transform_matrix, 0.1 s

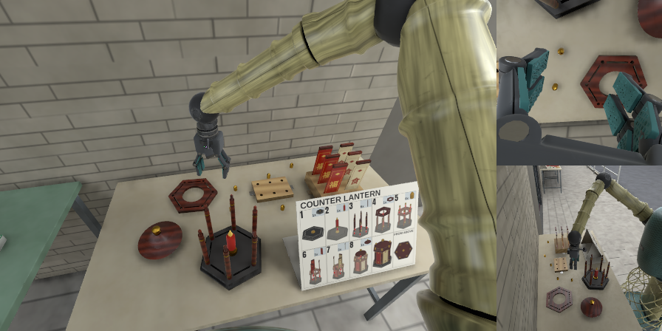R 712 88 254, -1 0 -100, 21 98 0, 78. Base. Head -3 40. Camera 135 -5 759, 76 -4 -65, -5 -100 0
matrix: -0.978 0.207 -0.006 0.712 0.207 0.978 0.000 0.088 0.006 -0.001 -1.000 0.254; gripper: 0.078
base: 0.000 0.000 0.000
head: -0.052 0.703

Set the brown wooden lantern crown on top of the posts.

matrix: -0.964 0.267 0.004 0.735 0.267 0.964 0.005 0.104 -0.002 0.006 -1.000 0.209
